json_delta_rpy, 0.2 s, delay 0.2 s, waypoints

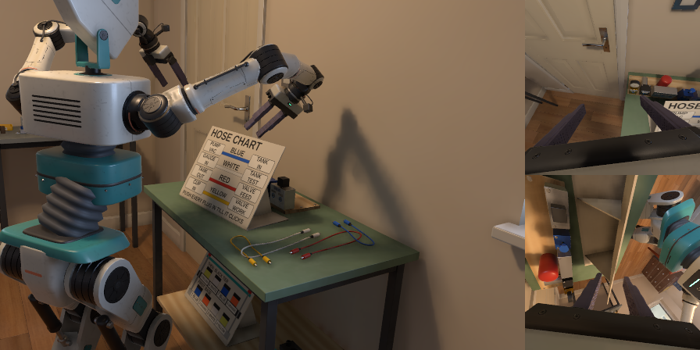R 463 -320 270, -13 69 -71, -78 38 50, 50. L 574 75 382, 58 -18 -80, -30 -95 0, 128. Base. Camera -953 -974 551, 88 38 -27, 41 -91 5

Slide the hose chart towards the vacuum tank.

{"right": {"position": {"x": -6.3, "y": 32.0, "z": -33.6}, "rotation": {"roll": -0.1, "pitch": -0.2, "yaw": 0.2}}, "left": {"position": {"x": -0.2, "y": -0.5, "z": 0.0}, "rotation": {"roll": -0.1, "pitch": 0.4, "yaw": 0.5}}, "base": {"forward": 0.2, "left": -0.1, "turn_left": 0.0}}
